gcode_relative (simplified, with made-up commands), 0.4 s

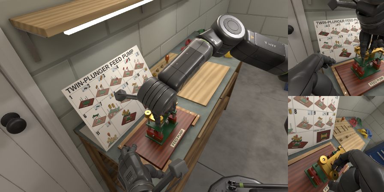R 517 -18 163, 0 0 -100, 5 -100 0, 28, tips 15 25 125, 24 68 125, 6 68 126, -10 41 62, -22 40 56. L 519 140 151, -13 -60 -79, -89 43 -18, 96, tips 15 12 123, 21 -106 124, 4 -106 125, -13 -107 122, -28 -104 102. Base. Camera 426 362 610, 26 -71 -65, -96 -28 -8

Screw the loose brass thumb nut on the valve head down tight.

T1 G91 G1 X-0.2 Y-0.8 Z0.4 A-0.1 B0.0 C48.0 S27.8
T1 M100 (ring) 0.0 0.8 2.8
T1 M100 (little) 0.4 -0.2 1.8
T2 G91 G1 X-0.4 Y-0.5 Z0.3
